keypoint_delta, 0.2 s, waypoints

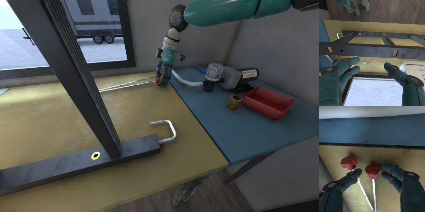R 1 230 478, -28 96 9, 31 18 -93, 44, tips 0 -31 146, 12 29 146, -12 30 147. L -237 -127 75, -6 97 24, -96 1 -26, 55, tips 0 36 146, 12 -35 146, -12 -36 146. Base. Head -40 40. Camera 254, 0 64 77, 100 0 0

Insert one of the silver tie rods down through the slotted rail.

R501503500501501495498499505t500505500i500496500m500495500 L500500500495501499504501502t500500500i500500500m500500500 B500500500
